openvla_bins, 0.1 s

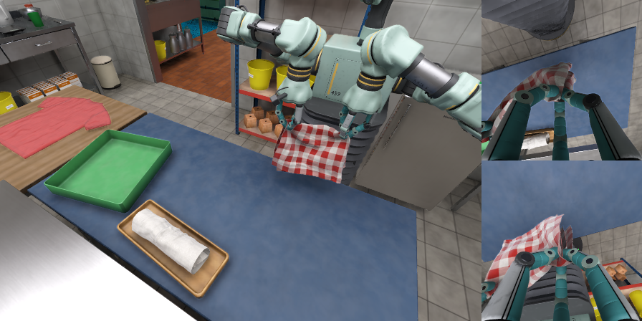R 148 -113 693, -2 72 70, -25 -68 69, 4, tips 0 -11 146, 3 3 147, -12 6 145. L 318 -80 663, -1 72 70, 96 19 -18, 4, tips 0 4 146, 13 -6 146, -8 -9 146. Base. Camera 647, 1 -72 -70

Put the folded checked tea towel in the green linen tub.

128 128 128 128 128 128 0 128 128 128 128 128 128 128 128 128 128 128 128 128 128 128 0 128 128 128 128 128 128 128 128 128 131 111 128
